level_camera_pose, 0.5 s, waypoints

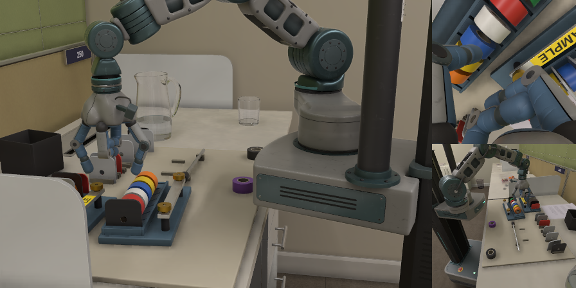R -221 360 1050, -1 100 0, -99 -1 13, 80, tips 0 -50 157, -17 0 123, 0 50 158, 22 0 94. Base. Camera 480, 0 29 96, 100 1 0
R445590512499600500401499513080t500500500i500500500m500500500r500500500 B500500500

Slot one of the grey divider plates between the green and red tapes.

R429594560500600500402500518080i493500488r501500504
